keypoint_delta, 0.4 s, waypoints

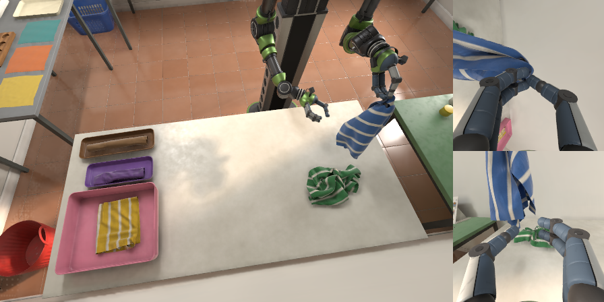R 446 852 601, 43 -3 -90, -90 0 -43, 30, tips 0 -24 146, 12 23 146, -12 24 146. L 540 576 490, 14 45 -88, 2 -89 -45, 0, tips 0 5 142, 12 -7 145, -12 -4 143. Base. Camera 1057, -1 90 44, 100 1 0

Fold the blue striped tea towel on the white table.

R500500500496500498504500502t500500500i500500500m500500500 L500500500t500496498i500505498m500502499 B500500500
